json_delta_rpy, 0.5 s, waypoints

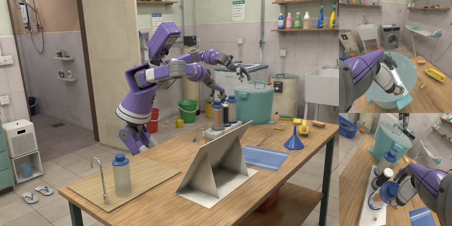R 493 -10 229, 0 -1 -100, 76 66 -1, 56, tips 15 11 124, 24 83 125, 6 83 125, -10 40 66. L 655 262 329, 46 -35 -82, -61 -80 0, 63, tips 15 -8 124, 24 -86 125, 6 -86 125, -10 -40 66. Base. Camera 756 -1975 742, -28 92 -28, 96 28 -5

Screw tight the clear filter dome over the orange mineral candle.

{"right": {"position": {"x": 1.4, "y": 0.6, "z": 0.0}, "rotation": {"roll": 0.4, "pitch": -0.1, "yaw": 40.7}, "grip": 0.55, "thumb": {"thumb_x": 0.0, "thumb_y": 2.5, "thumb_z": 0.0}, "index": {"index_x": 0.0, "index_y": -1.0, "index_z": 0.0}, "middle": {"middle_x": 0.5, "middle_y": -0.5, "middle_z": 0.0}, "ring": {"ring_x": 0.0, "ring_y": 0.1, "ring_z": -0.1}}, "left": {"position": {"x": 0.0, "y": 0.6, "z": 0.4}, "rotation": {"roll": 0.1, "pitch": 0.0, "yaw": -0.1}, "thumb": {"thumb_x": 0.0, "thumb_y": 0.2, "thumb_z": 0.0}, "index": {"index_x": 0.0, "index_y": 0.2, "index_z": 0.0}, "middle": {"middle_x": 0.0, "middle_y": 0.5, "middle_z": 0.0}, "ring": {"ring_x": 0.0, "ring_y": 0.0, "ring_z": -0.3}}, "base": {"forward": 0.1, "left": 0.0, "turn_left": 0.0}}
